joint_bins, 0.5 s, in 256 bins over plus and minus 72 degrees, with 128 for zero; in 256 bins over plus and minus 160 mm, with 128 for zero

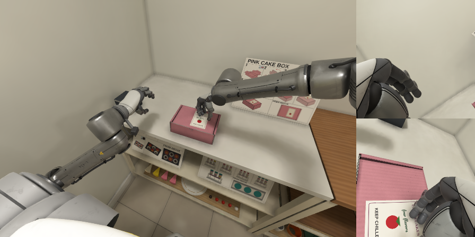R joints 104 22 -107 86 94 -34 30, 661 131 955, -9 -14 -99, 54 82 -17, 40, tips 14 23 134, 24 79 136, 6 78 136, -11 79 131. L joints -8 48 -7 142 -9 -51 53, 533 367 1047, 72 2 -70, -70 -2 -72, 49, tips 13 -18 135, 25 -84 136, 7 -84 136, -11 -84 131. Torso joints 726. Base. Head 25 43. Camera 130 37 1430, 66 30 -69, 42 -91 0

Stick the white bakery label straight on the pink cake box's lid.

131 129 122 138 119 134 142 98 128 128 128 128 128 128 128 128 128 128 128 128 125 133 134 127 135 132 128 144 128 129 128 128 127 128 128 127 128 128 126 128 128 128 128 128 128 128
